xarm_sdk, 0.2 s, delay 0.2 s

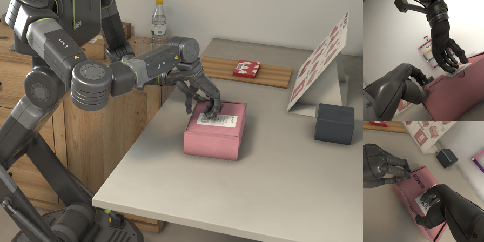R 464 -70 935, -22 -2 -98, 84 51 -19, 42, tips 15 20 124, 21 74 125, 6 78 126, -13 74 122, -27 77 109. L 456 42 934, 81 -13 -57, -56 8 -82, 14, tips 17 -33 124, 24 -62 126, 6 -62 125, -10 -40 66, -21 -39 59. Base. Camera 820 -1548 1680, -24 86 -46, 96 28 4
right.set_servo_cartesian([464.2, -70.1, 934.9, -168.8, -5.5, 120.1])
right.set_gripper_position(369)
right.move_thumb(14.8, 19.5, 124.4)
right.move_index(21.2, 74.2, 125.2)
right.move_middle(5.9, 78.1, 125.9)
right.move_ring(-12.5, 74.4, 121.6)
right.move_little(-27.1, 77.1, 109.1)
left.set_servo_cartesian([456.4, 41.9, 934.1, -124.8, -0.3, -98.6])
left.set_gripper_position(121)
left.move_thumb(16.5, -33.1, 123.6)
left.move_index(23.7, -62.0, 125.8)
left.move_middle(5.8, -61.7, 125.1)
left.move_ring(-9.8, -40.3, 65.8)
left.move_little(-21.3, -39.0, 59.1)
base.move(0.0, 0.0, 0.0)

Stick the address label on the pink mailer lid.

right.set_servo_cartesian([523.6, -70.5, 929.3, -166.8, -5.7, 119.6])
right.set_gripper_position(345)
right.move_thumb(14.9, 19.6, 124.4)
right.move_index(21.2, 74.7, 125.3)
right.move_middle(4.2, 73.3, 126.7)
right.move_ring(-12.6, 75.1, 121.3)
right.move_little(-27.1, 76.9, 109.2)
left.set_servo_cartesian([457.4, 41.6, 923.1, -124.9, -0.2, -98.5])
left.set_gripper_position(317)
left.move_thumb(16.4, -11.1, 125.6)
left.move_index(23.7, -61.9, 125.8)
left.move_middle(5.8, -61.4, 124.9)
left.move_ring(-9.9, -39.9, 65.4)
left.move_little(-21.0, -38.7, 58.4)
base.move(0.0, -0.1, 0.0)
